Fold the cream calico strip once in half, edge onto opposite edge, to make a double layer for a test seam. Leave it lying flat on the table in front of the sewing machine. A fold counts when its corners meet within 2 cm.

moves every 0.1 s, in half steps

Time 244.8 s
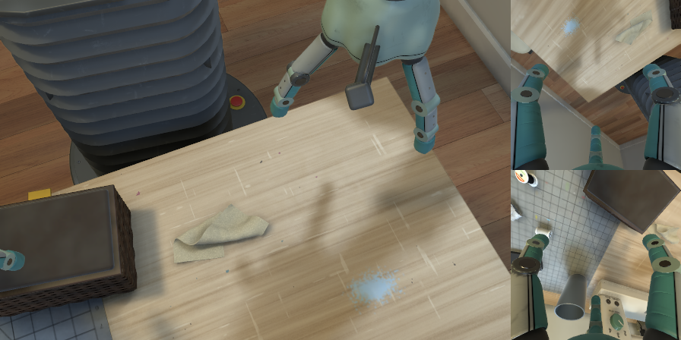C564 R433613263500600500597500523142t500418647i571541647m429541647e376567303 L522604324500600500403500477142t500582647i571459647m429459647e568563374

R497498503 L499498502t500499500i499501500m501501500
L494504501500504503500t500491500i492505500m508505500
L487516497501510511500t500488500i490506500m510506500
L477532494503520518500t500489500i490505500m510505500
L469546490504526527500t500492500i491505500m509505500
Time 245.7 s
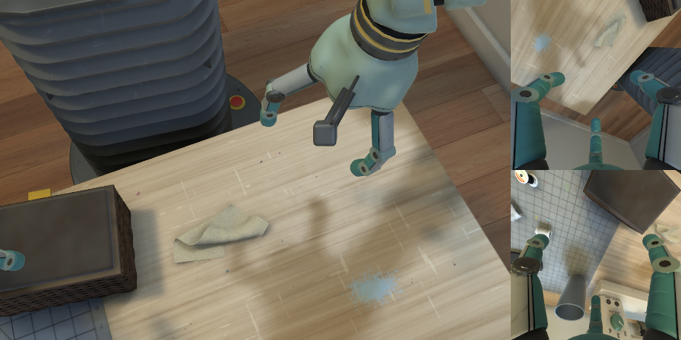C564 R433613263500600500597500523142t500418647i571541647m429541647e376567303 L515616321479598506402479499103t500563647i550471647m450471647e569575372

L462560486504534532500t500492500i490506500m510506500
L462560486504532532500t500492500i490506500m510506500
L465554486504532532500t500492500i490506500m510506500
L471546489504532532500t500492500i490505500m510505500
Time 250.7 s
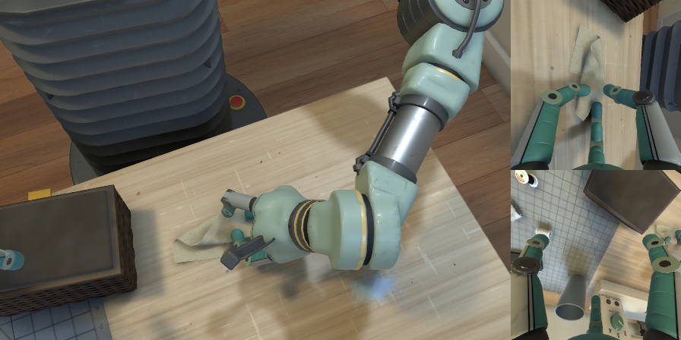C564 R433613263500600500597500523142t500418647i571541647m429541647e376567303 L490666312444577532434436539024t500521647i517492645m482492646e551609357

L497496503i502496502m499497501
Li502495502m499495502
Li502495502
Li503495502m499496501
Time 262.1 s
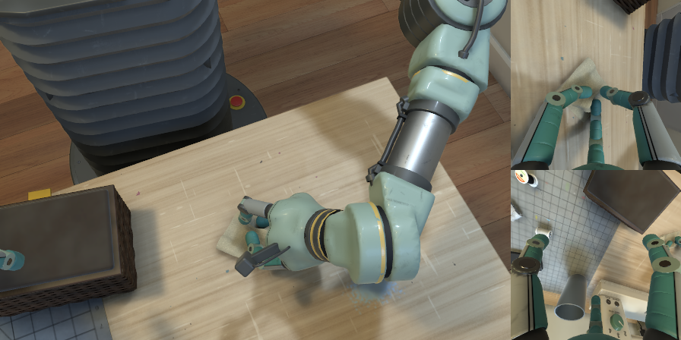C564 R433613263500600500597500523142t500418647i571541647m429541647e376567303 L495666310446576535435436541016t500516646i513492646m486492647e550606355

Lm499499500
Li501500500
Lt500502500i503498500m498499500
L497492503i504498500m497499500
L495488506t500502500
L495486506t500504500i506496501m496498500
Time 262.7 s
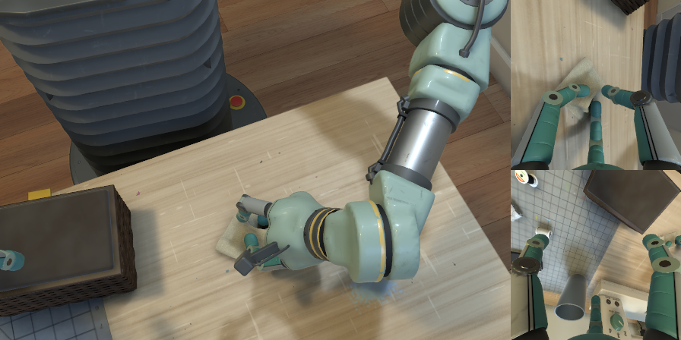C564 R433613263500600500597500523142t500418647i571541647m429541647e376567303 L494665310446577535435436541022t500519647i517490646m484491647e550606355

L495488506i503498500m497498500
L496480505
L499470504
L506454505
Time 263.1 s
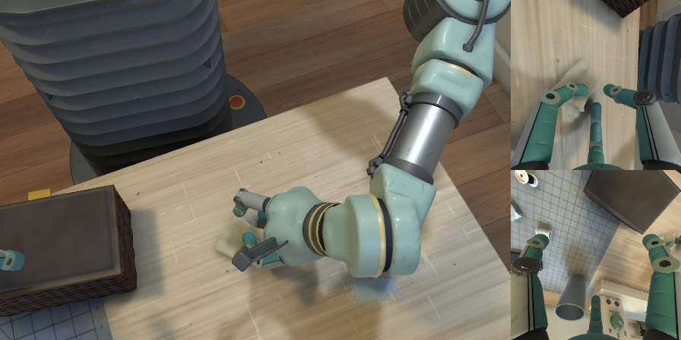C564 R433613263500600500597500523142t500418647i571541647m429541647e376567303 L494662310446577534435436541028t500522647i520489646m481489647e551605355

L513444506t500503500i502499500m497498500
L526436509499500502500t500511500i509495500m490494500
L539432512t500519500i516491500m483490500
L557426516t500523500i520488500m480488500
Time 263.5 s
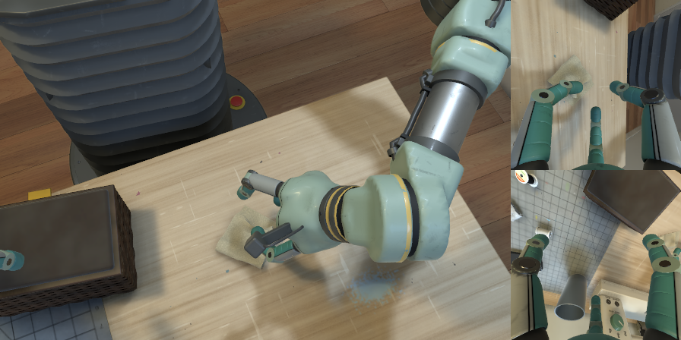C564 R433613263500600500597500523142t500418647i571541647m429541647e376567303 L499652311445576534436436541054t500536647i530483647m470483647e555600357

L573416519m485491500
L580414520
L577416520i504498500
L561432517
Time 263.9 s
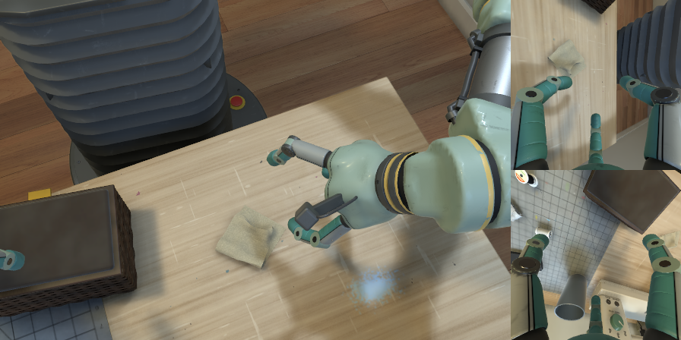C564 R433613263500600500597500523142t500418647i571541647m429541647e376567303 L511639314445576534436436541080t500548647i541476647m458476647e561591362

L544450513
L525470510
hold
L502492504
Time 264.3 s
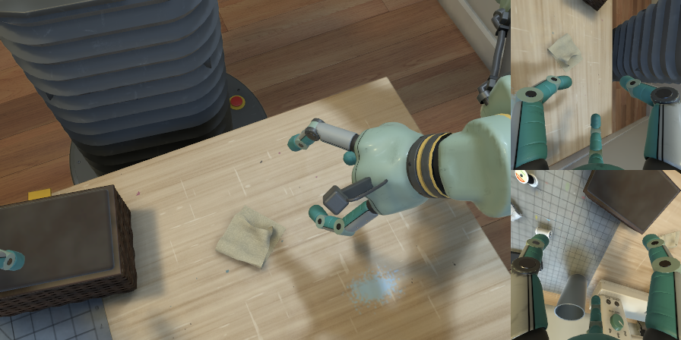C564 R433613263500600500597500523142t500418647i571541647m429541647e376567303 L516635316445576534436435541081t500548647i542476647m458476647e564586365

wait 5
L496498502
hold
hold
hold
L488504498501504498500t500497500i498501500m502501500
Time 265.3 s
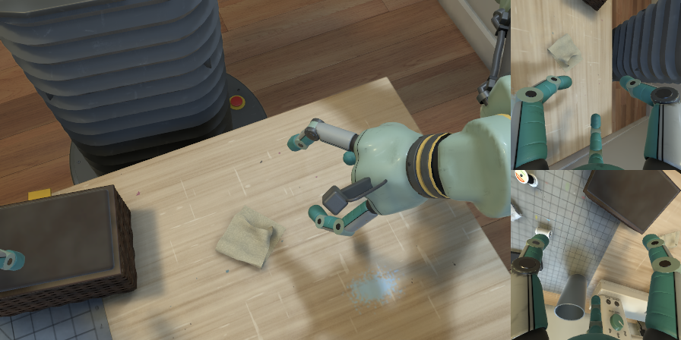C564 R433613263500600500597500523142t500418647i571541647m429541647e376567303 L516634316445576534436435541081t500548647i542476647m458476647e564586365

L478514495501508498500t500489500i491506500m509506500
L462528486501514498500t500488500i490506500m510506500
L447538479503520497500t500488500i490506500m510506500
L436546473503524497500t500488500i489506500m511506500
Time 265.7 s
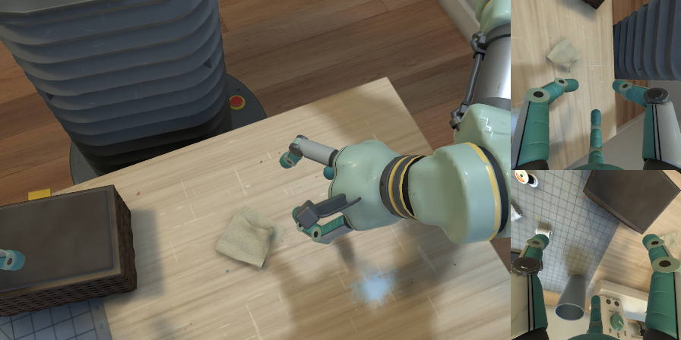C564 R433613263500600500597500523142t500418647i571541647m429541647e376567303 L510639313449576539439435545056t500535647i532482647m468482647e560588360

L429550472503526497500t500488500i489506500m511506500
L431552474503528497500t500492500i490506500m510506500
L435550478503528497500t500494498i492505497m508505497
L447546482501524496500t500497500i497501500m503502500
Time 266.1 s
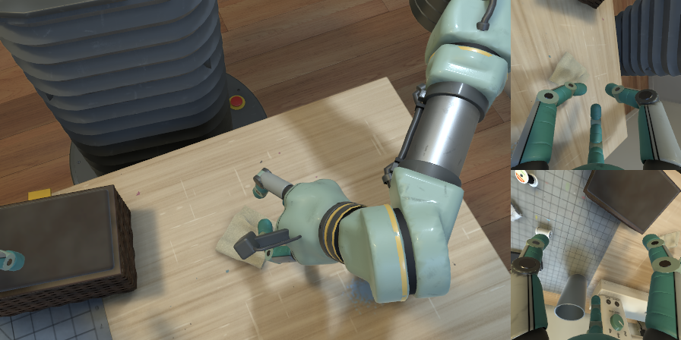C564 R433613263500600500597500523142t500418647i571541647m429541647e376567303 L500648309457576548445435553031t500524646i520489646m480488646e548591348

L459540487500516497500t500494498i493504497m507504497
L474540491t500487495i484509492m516509492
L483540496t500498499i497502499m503501499
L491540498500500500500t500494498i493504497m507504497
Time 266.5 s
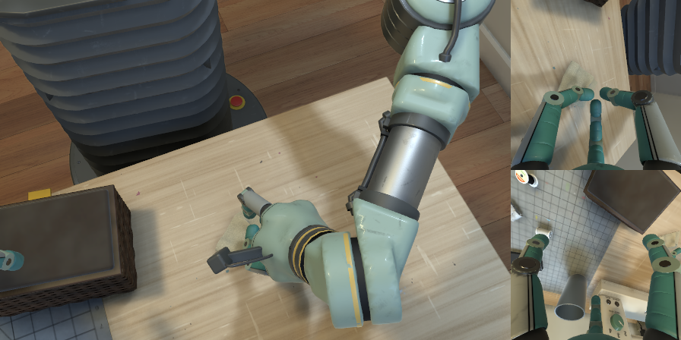C564 R433613263500600500597500523142t500418647i571541647m429541647e376567303 L496654307460577550448436556010t500515643i510494641m490494641e540594343

L496536502t500508504i509495505m490495505
L499530502
L499526504i508495504
L500520503
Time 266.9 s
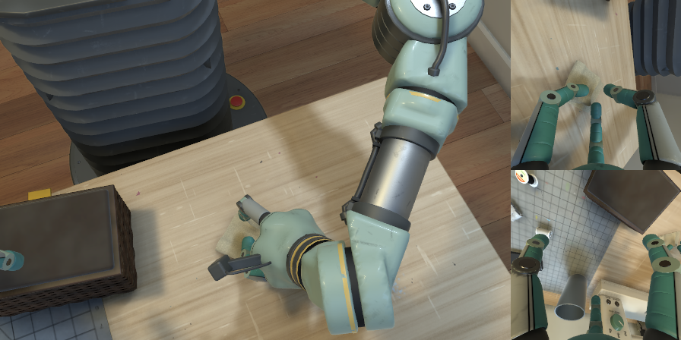C564 R433613263500600500597500523142t500418647i571541647m429541647e376567303 L495660307460576551448436556028t500523647i519489646m481489646e539597343

L499518504m499499501
L499518504
L497518503
L499518502
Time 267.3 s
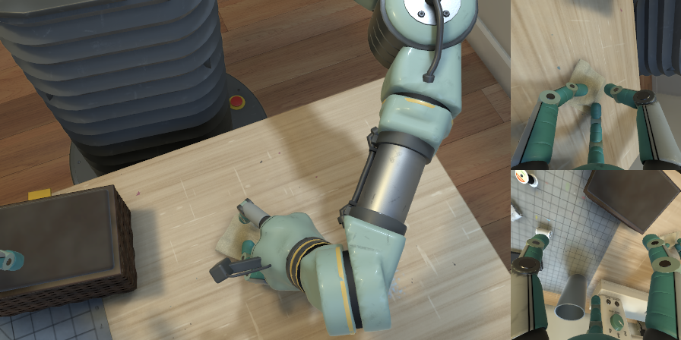C564 R433613263500600500597500523142t500418647i571541647m429541647e376567303 L495664307460576551448436556029t500523647i519489646m480489647e538599343

L499516502
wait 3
L499500504m500499500
hold
L499502504i501499501
L501504506t500502500i504497501m497497500
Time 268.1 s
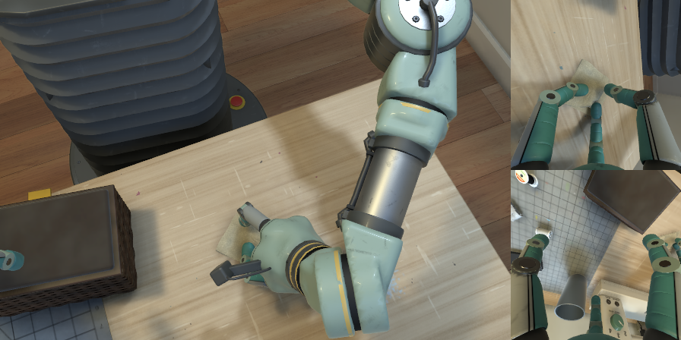C564 R433613263500600500597500523142t500418647i571541647m429541647e376567303 L495666307460577550448436556028t500523647i519490646m481490646e537600343

L501502508e496512502
L502500510t500504500i507494501m494495501
L503500513i507494501m494494501
L504500511499500502500t500505500i509492501m492493501
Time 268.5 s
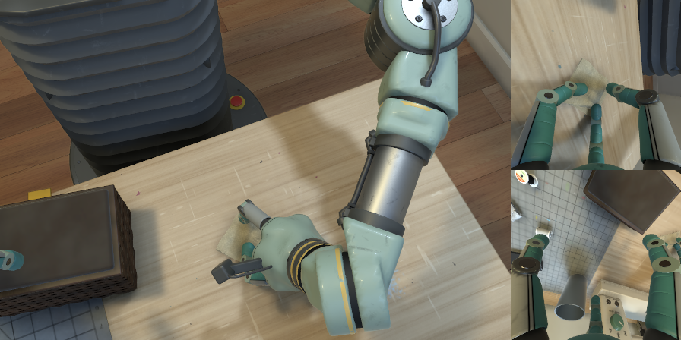C564 R433613263500600500597500523142t500418647i571541647m429541647e376567303 L495666307460577550448436556033t500526647i521489646m479489646e538601343

L504500511i509492502m492493501
L502500510i508492502m491493502
Li508492502
Lm492494502
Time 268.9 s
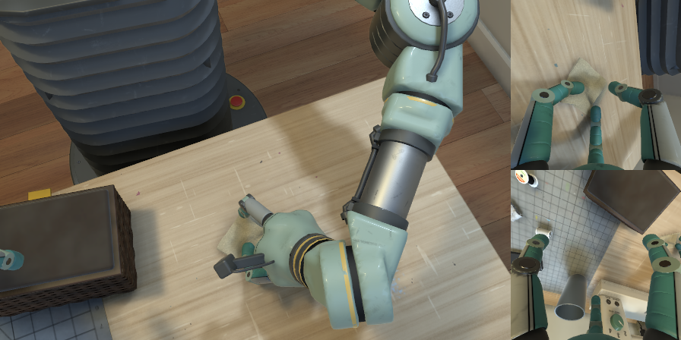C564 R433613263500600500597500523142t500418647i571541647m429541647e376567303 L496665308459577550448436556042t500530647i526486646m475485645e539601345

hold
Lm492495502
Li507493503
Lm492495503
L502500504
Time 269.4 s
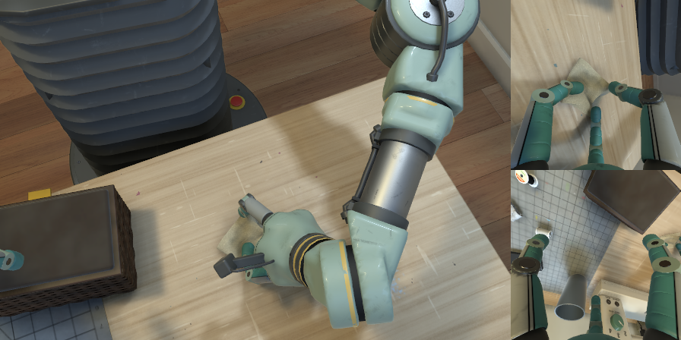C564 R433613263500600500597500523142t500418647i571541647m429541647e376567303 L496665308459577550448436556044t500530647i526485646m474485646e539601345

L502488504
L502476504
L505460507m494495502
L508448509t500505500i508494501m492495501
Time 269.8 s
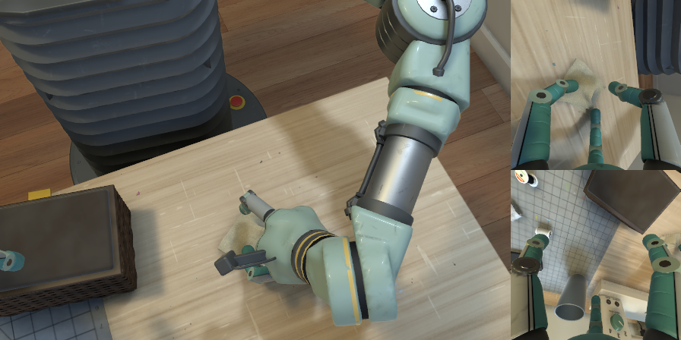C564 R433613263500600500597500523142t500418647i571541647m429541647e376567303 L496662308459577550448436556055t500530647i532479648m468480648e541600345

L514442511t500514500i509496499m492496499
L521442515500496500500t500521500i513495498m488494498
L530444517500486500500
L541440523499476502500
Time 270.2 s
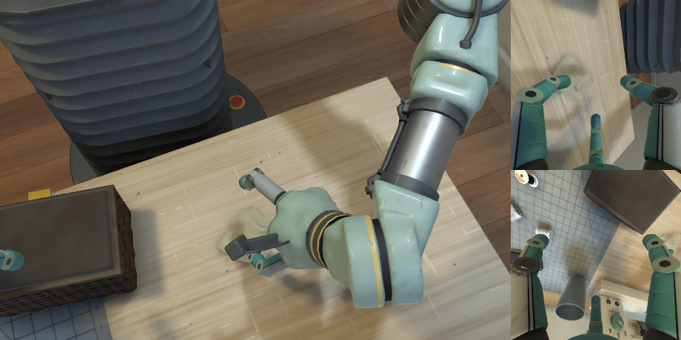C564 R433613263500600500597500523142t500418647i571541647m429541647e376567303 L500653310458577548446436554085t500551647i544474647m456475647e546595348

L555430530497468503500
L569418536497466503500
L573414540497466503500
L567420538499468502500
